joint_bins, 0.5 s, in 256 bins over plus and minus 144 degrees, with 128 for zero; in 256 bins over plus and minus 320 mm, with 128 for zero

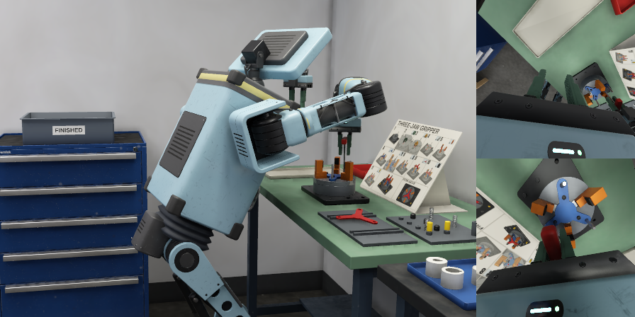R joints 134 5 -96 82 -73 88 22, 486 39 164, 1 -1 -100, -81 59 -1, 17. L joints 148 59 -91 97 110 -114 -109, 455 359 306, 0 0 -100, 49 -87 0, 38. Torso joints 406. Base. Camera -628 -1768 487, 36 92 -17, 93 -36 1

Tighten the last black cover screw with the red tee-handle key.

132 127 123 128 133 124 183 18 128 128 128 128 128 128 128 89 128 128 128 128
